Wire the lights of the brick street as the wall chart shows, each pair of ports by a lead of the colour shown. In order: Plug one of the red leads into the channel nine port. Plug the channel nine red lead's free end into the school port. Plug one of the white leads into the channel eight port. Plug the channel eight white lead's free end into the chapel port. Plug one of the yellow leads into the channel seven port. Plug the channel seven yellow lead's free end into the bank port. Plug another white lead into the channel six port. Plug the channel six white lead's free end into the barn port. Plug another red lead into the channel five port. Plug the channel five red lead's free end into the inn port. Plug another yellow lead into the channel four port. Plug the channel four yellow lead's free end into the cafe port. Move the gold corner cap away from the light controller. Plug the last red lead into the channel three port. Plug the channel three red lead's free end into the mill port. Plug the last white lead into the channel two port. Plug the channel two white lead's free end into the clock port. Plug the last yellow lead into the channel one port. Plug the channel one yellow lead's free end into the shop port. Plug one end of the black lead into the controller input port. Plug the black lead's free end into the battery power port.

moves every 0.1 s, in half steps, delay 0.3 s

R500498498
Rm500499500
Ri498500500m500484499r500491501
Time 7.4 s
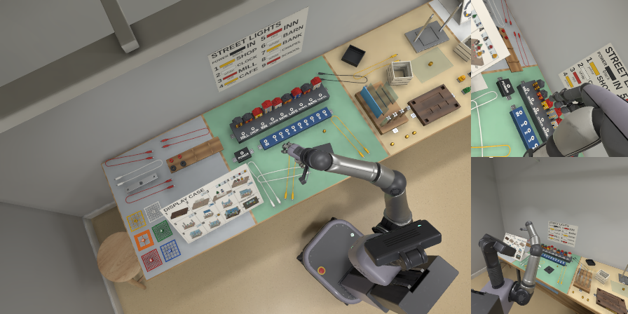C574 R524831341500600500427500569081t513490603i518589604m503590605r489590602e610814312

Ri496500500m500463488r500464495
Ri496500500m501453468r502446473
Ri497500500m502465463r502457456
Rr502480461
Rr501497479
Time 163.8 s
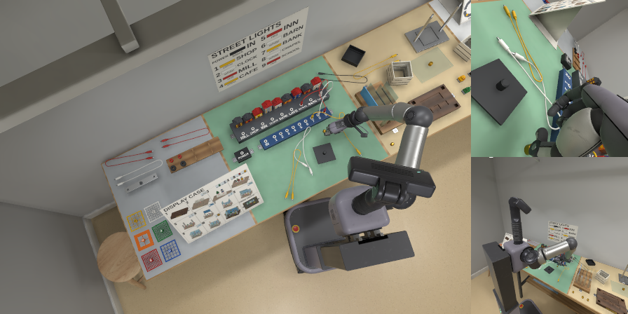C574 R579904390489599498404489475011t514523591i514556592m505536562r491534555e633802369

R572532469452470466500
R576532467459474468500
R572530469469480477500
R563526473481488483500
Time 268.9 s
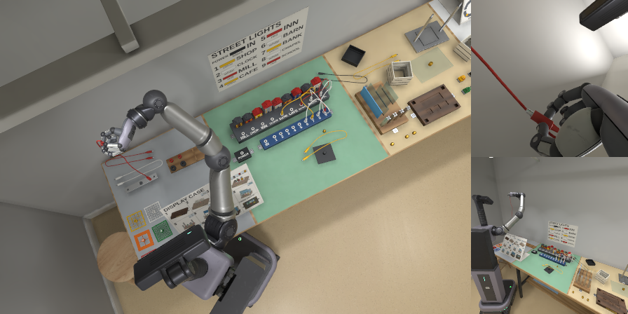C574 R378725325402493482518500402002t517528590i517546592m506538553r492536547e456780329

B446490501
B441489501
B440488501
B443489500
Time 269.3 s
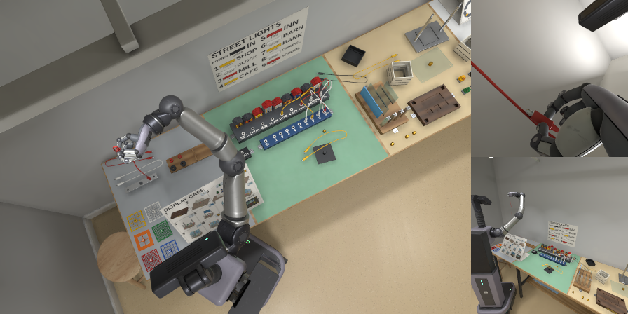C574 R394724319402493481519500402002t517528590i517546592m506538553r492536547e469780324

B449491500
B458492501
B470494501
B484497500
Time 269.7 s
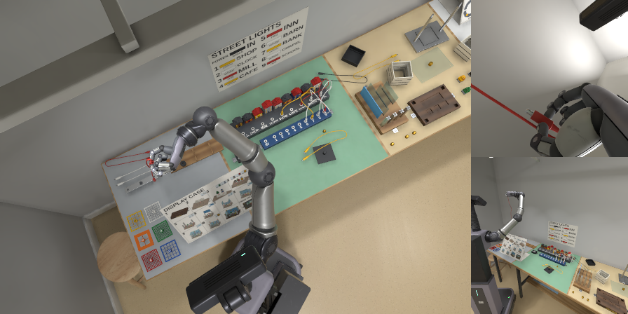C574 R419724310402493481519500402002t517528590i517546592m506538553r492536547e493780315

B494497500
B495490500
B489479500
B482469500
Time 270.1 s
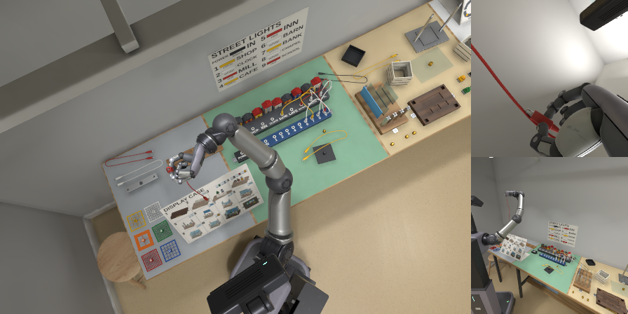C574 R430724305402493481519501402002t517528590i517546592m506538553r492536547e506780310

B475460500
B471453500
B468449500
B467447500
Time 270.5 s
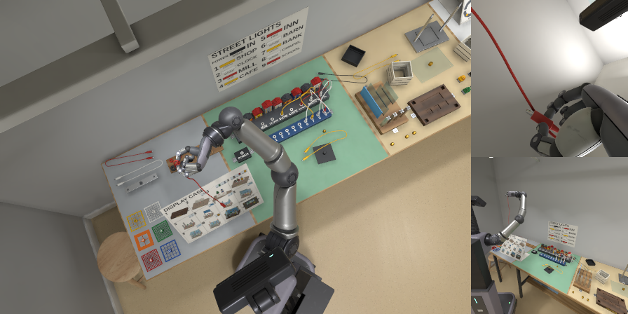C574 R438725311402493481519500402002t517528590i517546592m506538553r492536547e514780315

B467446500
B469448500
B472453499
B476460499
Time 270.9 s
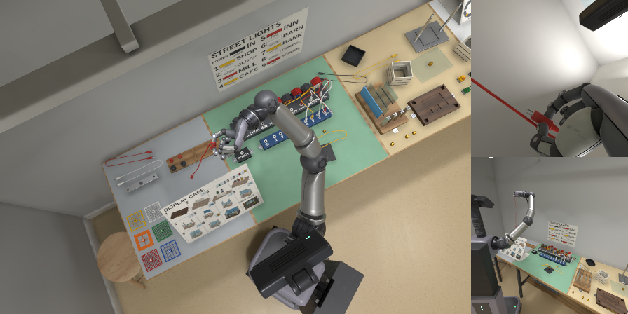C574 R462725323402493481519500402002t517528590i517546592m506538553r492536547e537780326

B481468500
B486478500
B493489500
B499497497
